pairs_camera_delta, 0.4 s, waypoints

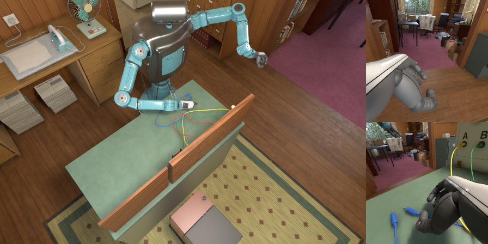R 47 -141 1564, 14 -24 96, 97 22 -9, 14, tips 17 26 107, 17 68 108, 6 43 75. L 572 -392 1588, 48 78 39, -68 62 -39, 14, tips 17 -26 107, 17 -68 108, 6 -43 75. Base. Camera 1294, 4 -51 -86

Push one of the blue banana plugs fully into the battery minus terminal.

R: position x=+4 y=-14 z=+23 rotation rx=-0.1 ry=-0.3 rz=-0.4 grip=+1 thumb thumb_x=+0 thumb_y=+0 thumb_z=+0 middle middle_x=+0 middle_y=+0 middle_z=+0 | L: grip=+1 thumb thumb_x=+0 thumb_y=+0 thumb_z=+0 index index_x=+0 index_y=+0 index_z=+0 middle middle_x=+0 middle_y=+0 middle_z=-1 | base forward=+0 left=+0 turn_left=+0.0
